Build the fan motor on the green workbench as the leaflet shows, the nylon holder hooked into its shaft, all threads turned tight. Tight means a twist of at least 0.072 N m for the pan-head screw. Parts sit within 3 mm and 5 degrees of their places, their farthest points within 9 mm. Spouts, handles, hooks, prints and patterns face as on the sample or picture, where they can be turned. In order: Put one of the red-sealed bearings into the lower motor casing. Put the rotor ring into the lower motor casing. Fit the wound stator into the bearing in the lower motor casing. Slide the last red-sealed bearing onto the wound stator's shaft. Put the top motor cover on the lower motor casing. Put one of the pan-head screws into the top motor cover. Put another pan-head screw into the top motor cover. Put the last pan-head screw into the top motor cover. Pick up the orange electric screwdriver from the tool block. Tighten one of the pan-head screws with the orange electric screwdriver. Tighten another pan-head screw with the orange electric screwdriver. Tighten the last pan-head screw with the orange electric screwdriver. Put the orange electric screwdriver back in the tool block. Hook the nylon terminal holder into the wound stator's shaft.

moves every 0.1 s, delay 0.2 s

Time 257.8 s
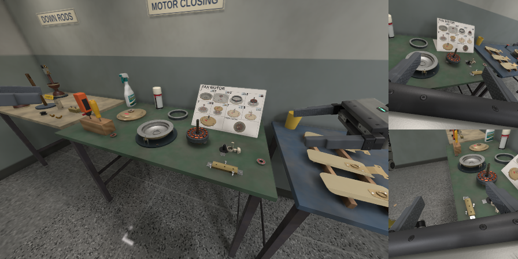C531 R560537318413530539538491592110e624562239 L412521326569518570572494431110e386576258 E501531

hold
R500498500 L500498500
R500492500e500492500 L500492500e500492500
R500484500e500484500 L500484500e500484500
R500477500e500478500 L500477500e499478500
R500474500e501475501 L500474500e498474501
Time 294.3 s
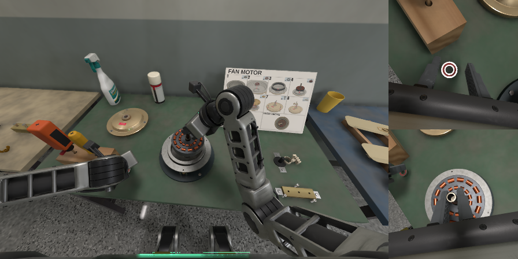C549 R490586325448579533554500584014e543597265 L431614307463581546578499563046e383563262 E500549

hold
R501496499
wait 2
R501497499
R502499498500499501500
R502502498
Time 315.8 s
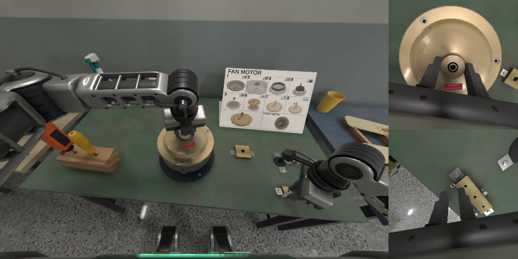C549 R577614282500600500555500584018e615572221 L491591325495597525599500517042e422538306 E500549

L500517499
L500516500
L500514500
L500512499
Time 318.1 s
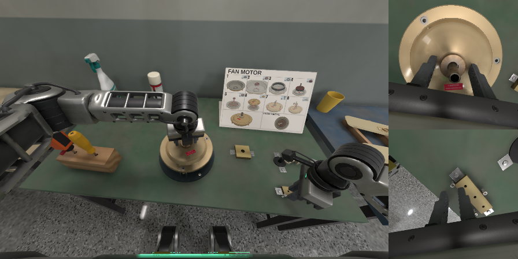C549 R577614282500600500555500584018e615572221 L491601325496597525599500517058e422544305 E500549

R500512501 L494464498501501500500e495478501
R500507500500500500481 L485463503503502500500
R500503500 L473465507504503501500
L463468509505503501500
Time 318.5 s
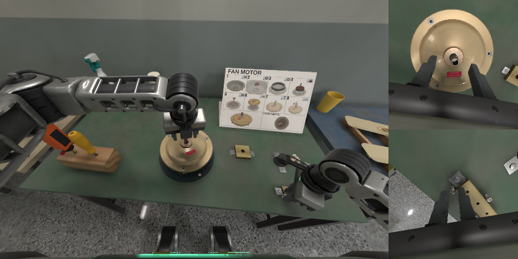C549 R577620282500600500555500584018e613573220 L490588323496596526599500517058e421537305 E500549

L456472507505503501500
L452477504505504501500
L450481502505504501500
L449483499505504501500
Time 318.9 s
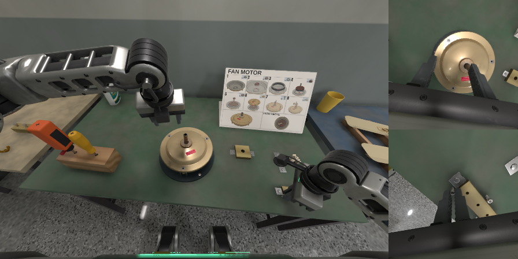C549 R577621282500600500555500584007e613573220 L475574326496594533599500512058e406530299 E500549

L449485497505504501500
L448487496505503500500
L448489495506503500500
L448491494506504501500
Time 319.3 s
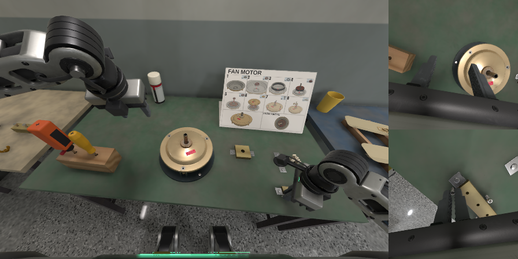C549 R577620282500600500555500584007e613573220 L453566326498591541600500506058e386528283 E500549

L448492492505504501500
L447494491505503500500
L448495490505503500500
L448496488505504500500
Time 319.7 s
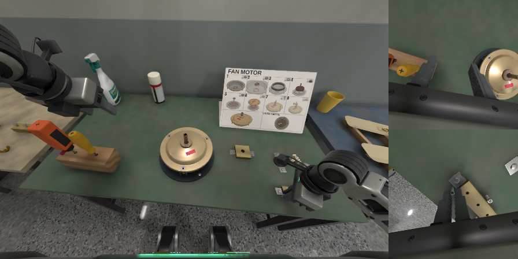C549 R577620282500600500555500584007e613573220 L430562323500587548600500500058e372529256 E500549

L448498487505504500500e501501436
L449500485506503500500e506504441
L452502482506503500500
L455505480505504500500
